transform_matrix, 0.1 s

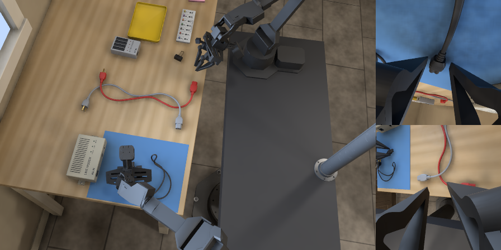R 312 -276 188, 42 36 -83, 19 -93 -31, 26. L 510 79 17, 7 -55 -83, 99 16 -2, 31. Camera 350 447 1257, -2 -42 -91, -99 -9 6
right matrix: 0.885 0.194 0.424 0.312 0.030 -0.931 0.364 -0.276 0.465 -0.310 -0.829 0.188; gripper: 0.026
left matrix: -0.142 0.987 0.074 0.510 0.821 0.159 -0.549 0.079 -0.554 -0.017 -0.833 0.017; gripper: 0.031

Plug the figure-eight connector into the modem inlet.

right gripper: 0.025
left matrix: -0.142 0.987 0.077 0.512 0.820 0.161 -0.550 0.078 -0.555 -0.015 -0.832 0.017
